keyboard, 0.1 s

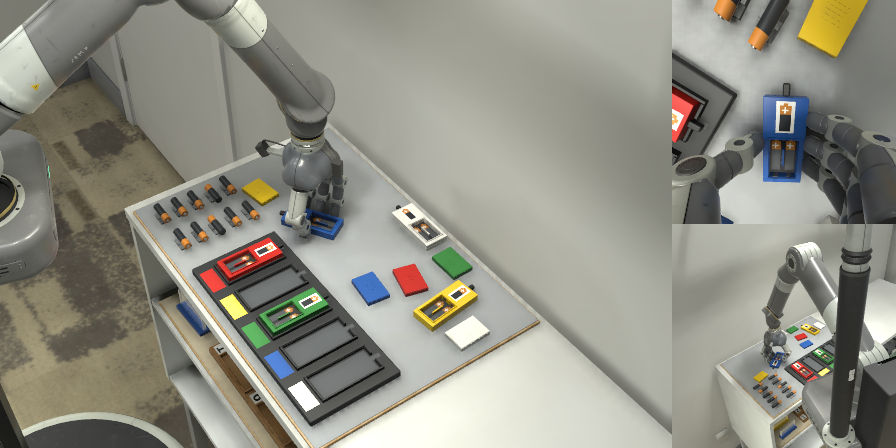R -72 1214 1295, 0 100 0, 42 0 91, 44, tips 0 -34 176, 30 32 178, 0 33 178, -30 33 178. Base. Camera 1248, -2 69 72, 100 2 0

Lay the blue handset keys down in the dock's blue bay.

> r6 x15 ring 0 -1 0
